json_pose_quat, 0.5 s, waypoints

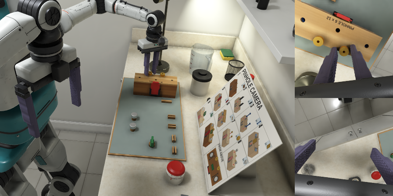R 312 -195 332, 0 0 -100, 29 96 0, 128. L 422 441 107, -1 0 -100, -75 -67 0, 30. Base. Camera 612 -649 789, -14 78 -60, 97 23 8
{"right": {"position": [0.312, -0.195, 0.332], "rotation": [0.001, -0.147, -0.989, -0.001], "gripper": 0.128}, "left": {"position": [0.422, 0.441, 0.107], "rotation": [0.001, 0.913, -0.408, -0.002], "gripper": 0.030}, "base": [0.000, 0.000, 0.000]}

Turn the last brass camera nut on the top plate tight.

{"left": {"position": [0.422, 0.440, 0.108], "rotation": [-0.002, 0.949, -0.315, 0.000], "gripper": 0.000}}
